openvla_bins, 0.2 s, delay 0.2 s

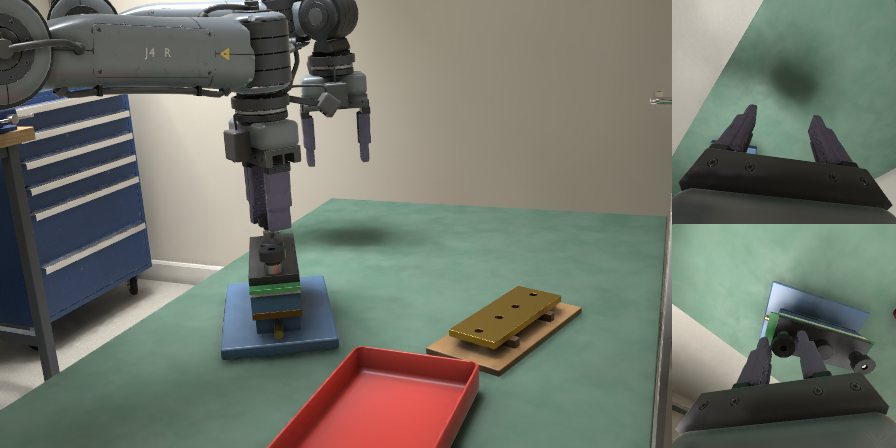R -83 -10 945, 6 96 29, 55 21 -81, 38. L 3 -106 1155, 6 95 29, 99 -9 9, 72. Base. Camera 1237, -6 -95 -29

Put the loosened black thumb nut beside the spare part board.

128 128 129 133 208 151 103 128 128 128 128 128 128 195 128 128 128
